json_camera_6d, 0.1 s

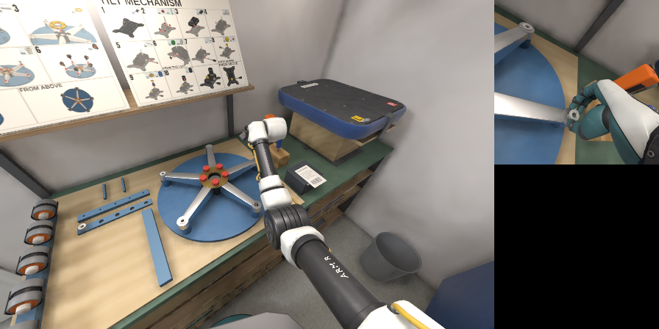R 46 -41 784, -3 74 67, -25 -66 71, 15, tips 15 32 124, 24 62 125, 6 63 125, -10 41 60, -21 40 54. Base. Head -13 35. Camera 608, 3 -74 -67
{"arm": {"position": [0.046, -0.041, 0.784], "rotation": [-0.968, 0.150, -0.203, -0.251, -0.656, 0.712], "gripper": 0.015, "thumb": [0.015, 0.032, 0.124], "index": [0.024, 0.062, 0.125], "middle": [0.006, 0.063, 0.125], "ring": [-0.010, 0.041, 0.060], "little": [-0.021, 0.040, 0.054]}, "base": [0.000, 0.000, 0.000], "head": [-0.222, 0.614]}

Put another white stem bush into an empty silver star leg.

{"arm": {"position": [0.046, -0.041, 0.784], "rotation": [-0.968, 0.150, -0.203, -0.251, -0.656, 0.712], "gripper": 0.000, "thumb": [0.015, 0.040, 0.122], "index": [0.023, 0.059, 0.124], "middle": [0.006, 0.059, 0.124], "ring": [-0.010, 0.042, 0.059], "little": [-0.021, 0.040, 0.054]}, "base": [0.000, 0.000, 0.000], "head": [-0.222, 0.614]}
